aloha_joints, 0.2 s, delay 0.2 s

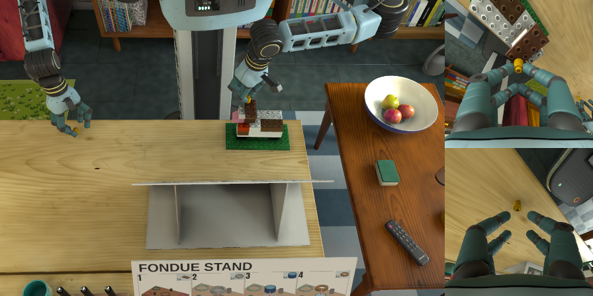R joints 91 129 -115 130 80 -61 -123, 243 -451 51, 17 12 -98, -55 83 0, 25, tips 19 -21 131, 19 21 131, -19 21 131, -19 -21 131. L joints 90 31 -91 121 -81 82 32, 309 21 162, -17 -12 -98, 53 -85 1, 9, tips 19 12 130, 19 -13 130, -19 -5 127, -19 5 127. Torso joints 656. Base. Camera 1024 -238 1001, -54 16 -83, 23 97 4
[1.564, 0.541, -1.586, 2.119, -1.412, 1.438, 0.553, 0.08, 0.019, 0.012, 0.130, 0.019, -0.013, 0.130, -0.019, -0.005, 0.127, -0.019, 0.005, 0.127, 1.581, 2.253, -2.008, 2.262, 1.402, -1.070, -2.146, 0.23, 0.019, -0.021, 0.131, 0.019, 0.021, 0.131, -0.019, 0.021, 0.131, -0.019, -0.021, 0.131, 0.656, 0.000, 0.000, 0.000]

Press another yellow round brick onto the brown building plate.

[1.558, 0.541, -1.592, 2.117, -1.420, 1.433, 0.550, 0.00, 0.019, -0.007, 0.121, 0.019, 0.017, 0.112, -0.019, 0.015, 0.115, -0.019, -0.016, 0.115, 1.582, 2.251, -2.008, 2.260, 1.402, -1.070, -2.145, 0.23, 0.019, -0.021, 0.131, 0.019, 0.021, 0.131, -0.019, 0.021, 0.131, -0.019, -0.021, 0.131, 0.656, 0.000, 0.000, 0.000]
